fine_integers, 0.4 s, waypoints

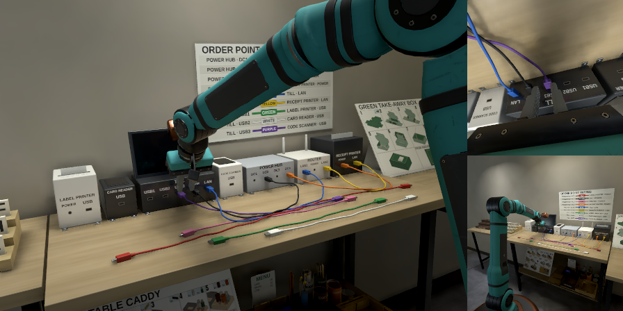R 835 231 69, 56 5 -83, -8 100 0, 22. Camera -97 413 330, 93 -32 -19, -34 -94 -5
83461,23104,6892,-1014,25422,315,2245

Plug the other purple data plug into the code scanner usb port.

79081,15806,9198,2887,25202,-871,2245
